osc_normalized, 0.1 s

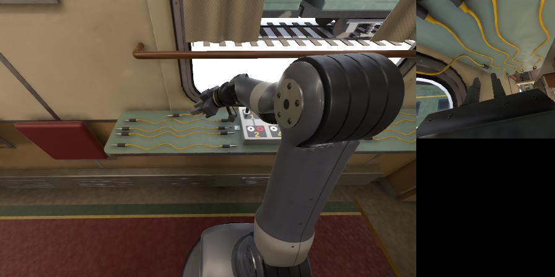R 545 204 84, 34 68 -65, -93 34 -13, 26. Base. Head 0 50. Camera 18 154 521, 65 0 -76, 0 -100 0

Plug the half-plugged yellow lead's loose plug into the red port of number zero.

[0.020, 0.037, -0.041, 0.064, 0.031, -0.060, 0.52, 0.000, 0.000, 0.000, 0.000, 0.000]
